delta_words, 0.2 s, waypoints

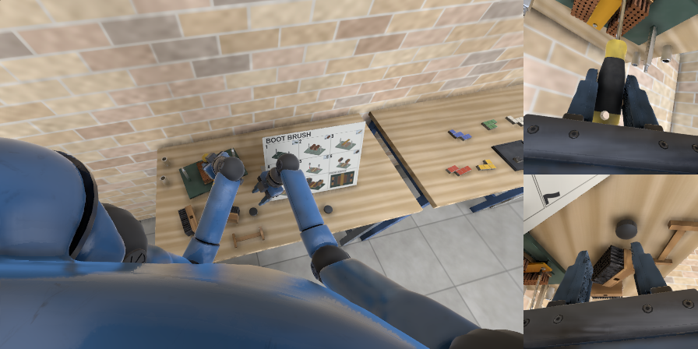R -10 777 357, -43 90 -10, 46 12 -88, 48. L -203 680 456, -51 67 55, -67 9 -74, 33. Base. Head 17 59. Camera 875, 0 86 51, 100 0 0

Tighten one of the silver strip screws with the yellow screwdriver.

R left 1 away 1 tipaway 0 L left 1 up 2 away 1 tipnear 1 close 32 B500500500
